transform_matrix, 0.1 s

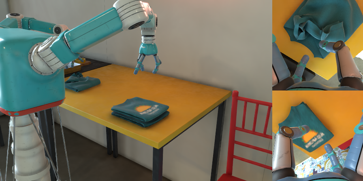R 450 -368 185, 1 0 -100, 11 -99 0, 48, tips 0 -31 123, 96 0 108, 0 30 123, -96 0 109. L 409 212 103, 1 -29 -96, 11 -95 29, 36, tips 0 14 123, 97 0 108, 0 -36 123, -102 0 103. Base. Camera -440 -1147 534, 67 65 -36, 69 -72 -1
right matrix: 0.994 0.111 0.012 0.450 0.111 -0.994 0.002 -0.368 0.012 -0.001 -1.000 0.185; gripper: 0.048; thumb: 0.000 -0.031 0.123; index: 0.096 0.000 0.108; middle: 0.000 0.030 0.123; ring: -0.096 0.000 0.109
left matrix: 0.994 0.105 0.011 0.409 0.104 -0.952 -0.287 0.212 -0.020 0.287 -0.958 0.103; gripper: 0.036; thumb: 0.000 0.014 0.123; index: 0.097 0.000 0.108; middle: 0.000 -0.036 0.123; ring: -0.102 0.000 0.103
base: 0.000 0.000 0.000

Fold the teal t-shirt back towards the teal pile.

right index: 0.096 0.000 0.109; middle: 0.000 0.031 0.123; ring: -0.095 0.000 0.109
left matrix: 0.994 0.110 0.009 0.408 0.108 -0.954 -0.278 0.211 -0.022 0.278 -0.960 0.103; gripper: 0.040; thumb: 0.000 0.024 0.123; index: 0.097 0.000 0.107; middle: 0.000 -0.035 0.123; ring: -0.099 0.000 0.106
